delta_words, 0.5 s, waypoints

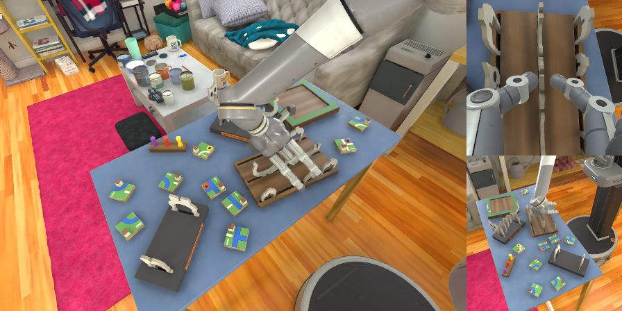R 152 553 456, 57 81 13, 36 -10 -93, 16, tips 0 -21 176, 30 124 157, 0 18 178, -30 125 157. Camera 638, -3 77 63, 100 4 0

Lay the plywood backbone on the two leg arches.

R down 25 near 1 tipaway 0 open 1t500500501i500500500m500500500r500500500
